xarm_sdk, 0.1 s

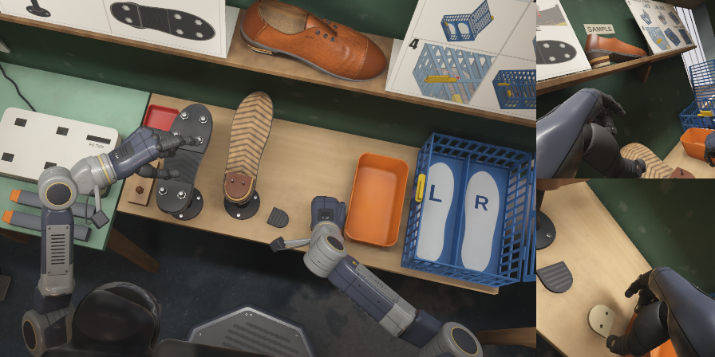R 456 -24 72, 6 -12 -99, 93 36 1, 41, tips 15 8 125, 15 85 126, 6 43 74, -10 41 66, -21 39 59. L 402 271 357, 41 -62 -67, -69 28 -67, 45, tips 15 -5 124, 15 -88 125, 6 -43 74, -9 -40 66, -21 -39 60. Base. Camera 140 -8 1407, 26 10 -96, 38 -93 0
right.set_servo_cartesian([455.9, -23.5, 71.6, 179.4, 7.9, 110.8])
right.set_gripper_position(363)
right.move_thumb(14.9, 8.3, 124.7)
right.move_index(14.7, 85.2, 125.6)
right.move_middle(6.2, 43.2, 74.5)
right.move_ring(-9.7, 40.6, 65.6)
right.move_little(-21.4, 39.1, 59.4)
left.set_servo_cartesian([402.3, 270.9, 357.3, -135.0, -18.1, -129.5])
left.set_gripper_position(403)
left.move_thumb(15.1, -5.1, 124.1)
left.move_index(14.6, -88.0, 125.3)
left.move_middle(6.1, -43.2, 74.3)
left.move_ring(-9.5, -39.9, 66.1)
left.move_little(-20.8, -39.2, 59.8)
base.move(0.0, 0.0, 0.0)

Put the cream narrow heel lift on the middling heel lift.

right.set_servo_cartesian([455.8, -23.9, 67.4, 179.4, 7.9, 110.8])
right.set_gripper_position(360)
right.move_thumb(14.8, 8.4, 124.7)
right.move_index(14.7, 84.3, 125.6)
right.move_middle(6.2, 43.2, 74.1)
right.move_ring(-9.7, 40.7, 65.3)
right.move_little(-21.0, 39.3, 58.9)
left.set_servo_cartesian([402.3, 270.8, 357.3, -135.0, -18.1, -129.5])
left.set_gripper_position(402)
left.move_thumb(15.0, -5.2, 124.1)
left.move_index(14.6, -87.2, 124.6)
left.move_middle(6.1, -43.3, 73.6)
left.move_ring(-9.5, -39.9, 66.0)
left.move_little(-20.6, -39.2, 60.0)
base.move(0.1, -0.2, 0.0)
